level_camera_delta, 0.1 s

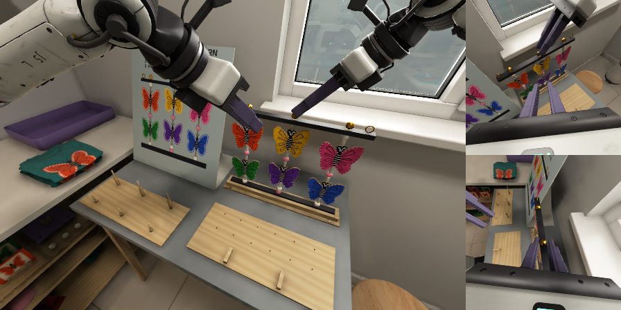R 167 191 438, -47 78 40, 64 -1 77, 23. L 35 180 345, 55 72 43, 62 0 -79, 23. Base. Camera 1252, 0 60 80, 100 0 0

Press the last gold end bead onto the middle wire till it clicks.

R506482478500500500500 L500500500 B500500500
